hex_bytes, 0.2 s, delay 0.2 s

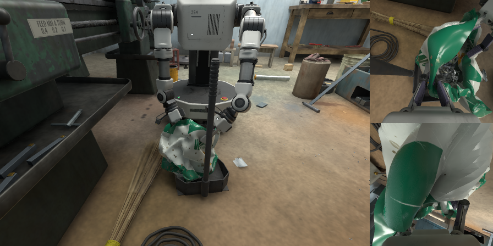R 3 510 729, 44 81 -40, 7 41 91, 75. L 84 468 644, -67 74 -8, -11 0 99, 1. Camera 733, 0 52 86, 100 0 0

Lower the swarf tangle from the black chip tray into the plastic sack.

7857E66AA7E07A57A8389800800800800800800FEE
